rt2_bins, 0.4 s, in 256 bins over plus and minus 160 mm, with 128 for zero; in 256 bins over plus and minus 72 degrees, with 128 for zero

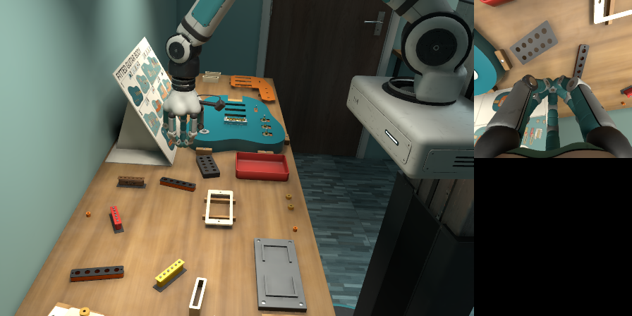R 547 -229 101, 0 1 -100, 95 30 0, 10, tips 0 -13 146, 12 -3 147, 8 10 147, -8 10 146, -13 -4 147. Base. Camera 527 747 600, -12 -87 -49, -99 9 7

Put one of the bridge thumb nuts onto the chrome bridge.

0 93 57 128 128 128 188 255 128 128 128 127 127 128 128 128 128 127 128 129 128 128 128 128 128 128
